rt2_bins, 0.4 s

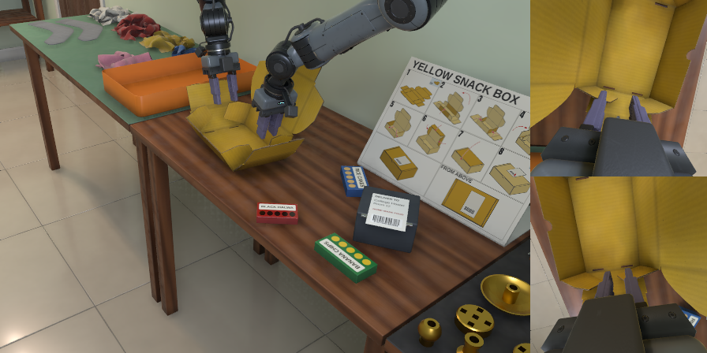R 160 -103 95, 2 28 -96, 100 -6 0, 24. L 181 126 95, -1 -28 -96, -100 7 -1, 42. Base. Camera -537 -1030 666, 51 68 -52, 81 -58 4

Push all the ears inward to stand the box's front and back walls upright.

0 129 119 141 130 127 123 5 131 137 141 126 129 123 1 128 128 128
